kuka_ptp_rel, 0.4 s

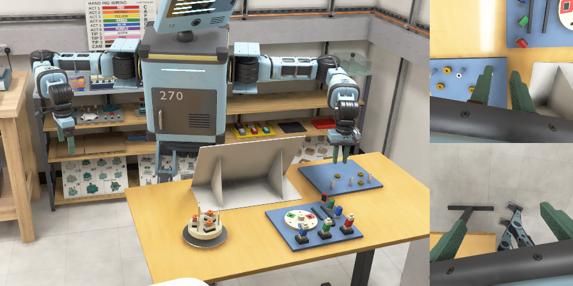R joints 99 92 -91 129 -94 86 91, 304 -431 225, 0 -1 -100, -81 -58 1, 110. L joints 98 102 -95 102 -91 80 6, 290 614 195, 0 0 -100, 11 -99 0, 27. Torso joints 495. Base. Camera 1931 186 1074, -89 -3 -45, -4 100 2

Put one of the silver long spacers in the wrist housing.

R: PTP_REL {A1 0.06, A2 0.00, A3 0.05, A4 -0.01, A5 0.04, A6 0.04, A7 -0.02}
L: PTP_REL {A1 -3.89, A2 5.75, A3 -10.88, A4 2.90, A5 -2.57, A6 -14.41, A7 -2.46}
